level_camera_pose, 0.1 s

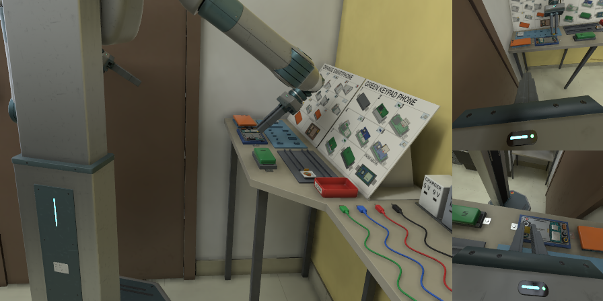R 149 415 1471, -70 70 -9, -13 0 99, 17. L -336 281 1584, 80 57 18, 22 0 -98, 0. Base. Camera 470, 1 33 94, 100 -4 0
R537604618430570491487500599017 L416570646580557518522500402000 B500500500

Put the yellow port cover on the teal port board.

R537604617430571491487499599015
